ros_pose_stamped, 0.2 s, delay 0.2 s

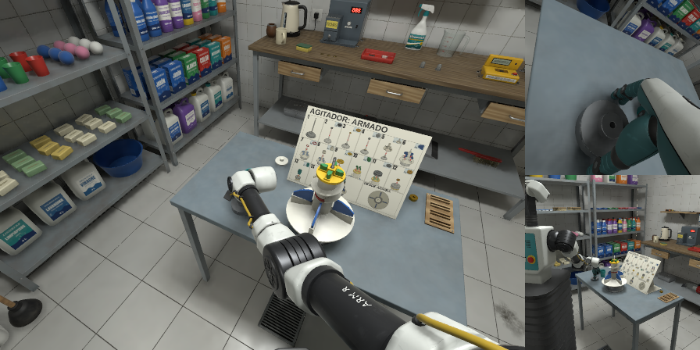R 668 -148 25, 0 0 -100, 97 26 0, 96, tips 15 -9 124, 24 104 125, 6 103 125, -10 40 66, -21 39 59. Base. Head -18 42. Camera 90 -28 733, 68 -23 -70, -31 -95 1
pose: {position: {x: 0.6677, y: -0.1475, z: 0.0254}, orientation: {x: -0.608, y: -0.794, z: 0.001, w: 0.002}}
gripper: {position: 0.0960}
thumb: {thumb_x: 0.0154, thumb_y: -0.0095, thumb_z: 0.1238}
index: {index_x: 0.0237, index_y: 0.1035, index_z: 0.1251}
middle: {middle_x: 0.0062, middle_y: 0.1035, middle_z: 0.1253}
ring: {ring_x: -0.0100, ring_y: 0.0402, ring_z: 0.0657}
little: {little_x: -0.0211, little_y: 0.0388, little_z: 0.0594}
base: {forward: 0.0000, left: 0.0000, turn_left: 0.000}
head: {pan: -0.313, tilt: 0.734}

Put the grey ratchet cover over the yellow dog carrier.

pose: {position: {x: 0.6674, y: -0.1458, z: 0.0213}, orientation: {x: -0.608, y: -0.794, z: 0.001, w: 0.002}}
middle: {middle_x: 0.0062, middle_y: 0.1031, middle_z: 0.1254}
ring: {ring_x: -0.0100, ring_y: 0.0403, ring_z: 0.0659}
little: {little_x: -0.0208, little_y: 0.0388, little_z: 0.0594}
base: {forward: 0.0001, left: -0.0001, turn_left: 0.000}
